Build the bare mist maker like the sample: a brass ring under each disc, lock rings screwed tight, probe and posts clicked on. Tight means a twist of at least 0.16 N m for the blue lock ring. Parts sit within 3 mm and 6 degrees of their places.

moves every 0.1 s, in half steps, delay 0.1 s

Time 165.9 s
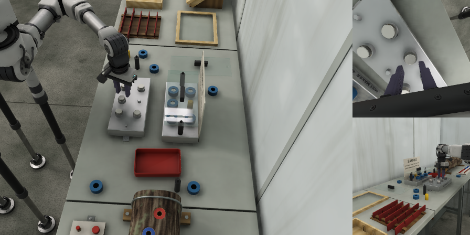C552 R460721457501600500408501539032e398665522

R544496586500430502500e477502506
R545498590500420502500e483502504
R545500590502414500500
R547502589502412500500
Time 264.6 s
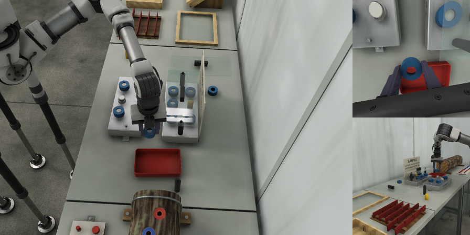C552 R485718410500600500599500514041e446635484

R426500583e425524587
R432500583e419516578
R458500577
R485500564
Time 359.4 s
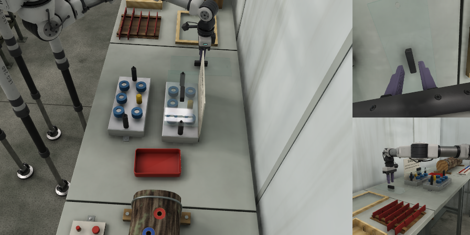C552 R539726518500600500501500600031e456663550

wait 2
R500516498
R501534498
R502548500
R500548500
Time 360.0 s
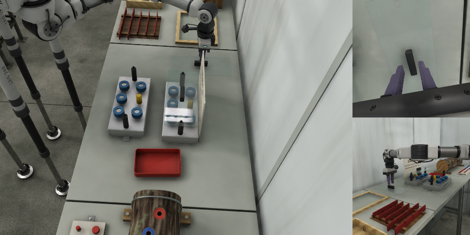C552 R539729518500600500501500600031e456664550

R500534500
R500514500
hold
hold
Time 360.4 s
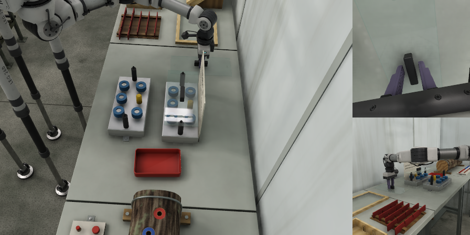C552 R539737518500600500501500600031e456668550

R500500500500500500469
hold
hold
hold
hold
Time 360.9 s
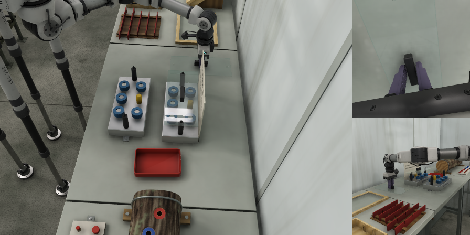C552 R539737518500600500501500600016e456668550

hold
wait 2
R500482500
R500460500
R500432500
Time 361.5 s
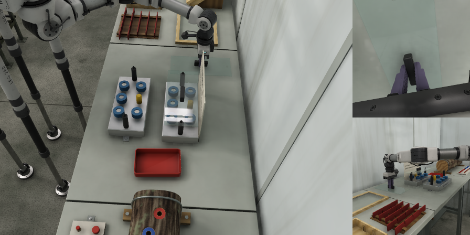C552 R539736518500600500501500600016e456667550

R498410499
R489400490
R476402479500498500500
R457420461500488500500
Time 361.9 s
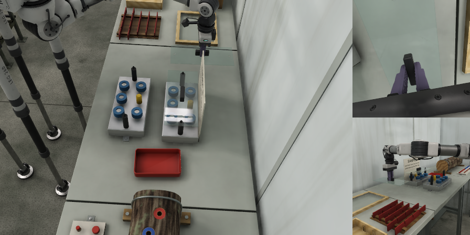C552 R538718517500600500501500600016e455658550

R441440445500476500500
R430466435500454500500
R423486431499432502500
R420496429499418502500
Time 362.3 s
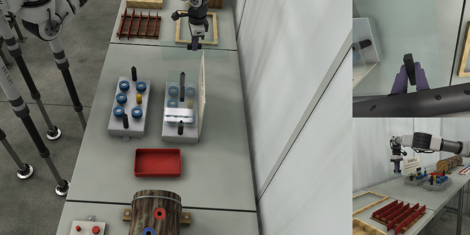C552 R527705506501600501482500598016e450650553

R420500429500412500500
R420500427500408500500
R420500427498408500500
R420500427498412500500
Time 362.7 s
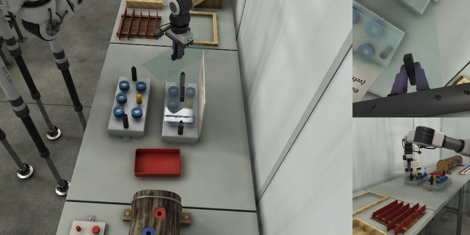C552 R509704491500600501427500568016e447644555

R420500427500418500500
R422500427500436500500e513494486
R420500427498454500500e519506485
R420500427499474502500
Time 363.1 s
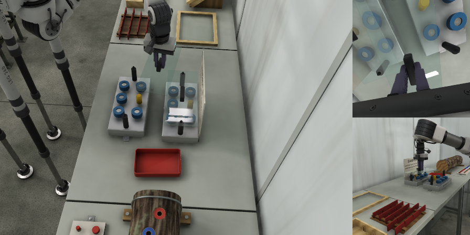C552 R492704475501600501401501516016e447638552

R422500427
R424500428e533504467
R428498436500500500500e539522467
R445498452
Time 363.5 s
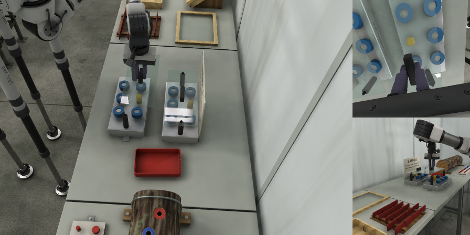C552 R475704460500600500400500504016e453637546

R463500468
R482500484
hold
hold
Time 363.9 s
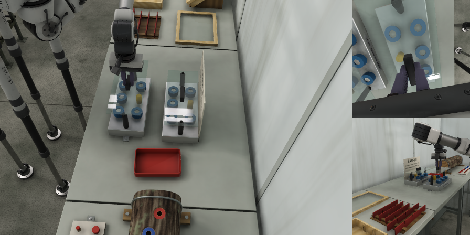C552 R466704452500600500400500504016e457638541

hold
R500510500
R502522500500502498500
R502522500
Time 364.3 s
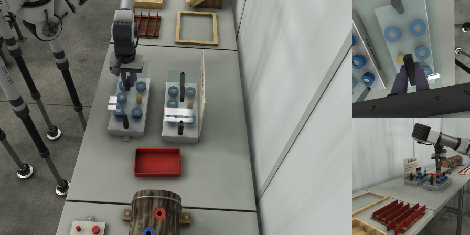C552 R466706452500600500400500504016e458639541

R500516500
R500514500
R500512500
R500508500
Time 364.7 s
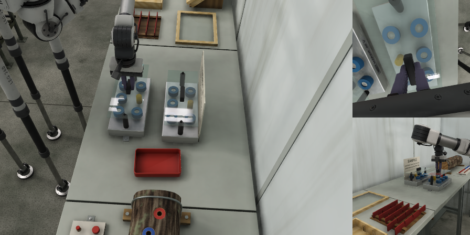C552 R466710452500600500400500505016e458641541

R500506500498500500513
hold
hold
hold
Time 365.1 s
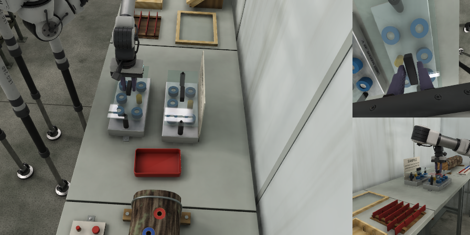C552 R466711452500600499400500505029e458642541

hold
hold
R500488500
R500472500500500500540
R500450500500500500540
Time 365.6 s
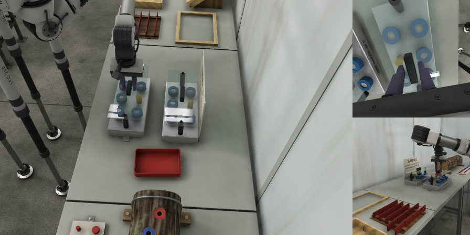C552 R466709452500600499400500505029e458641541

R500434500500500500540
R500428500500500500540
R500432500e497492497
R500446500e508516498
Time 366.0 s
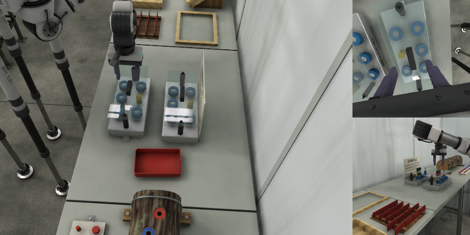C552 R466695452501600499400501505066e456636542

R500464500e508514498
R500482500e503504497
hold
hold
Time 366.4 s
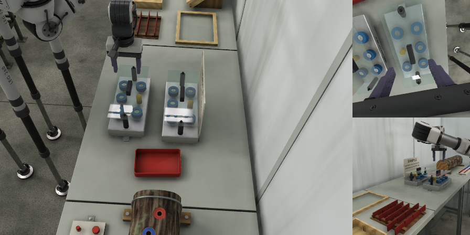C552 R466688452500600499400500505069e457638542

hold
hold
hold
hold
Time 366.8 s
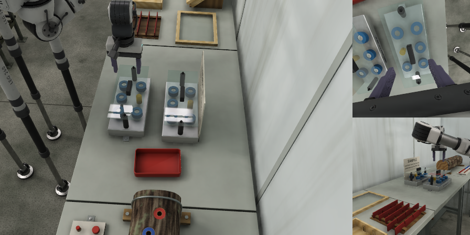C552 R466688452500600499400500505069e457638541

hold
hold
hold
hold
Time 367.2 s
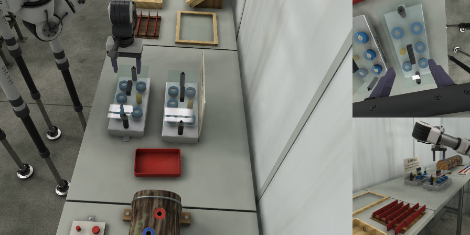C552 R466688452500600499400500505069e457638541

done
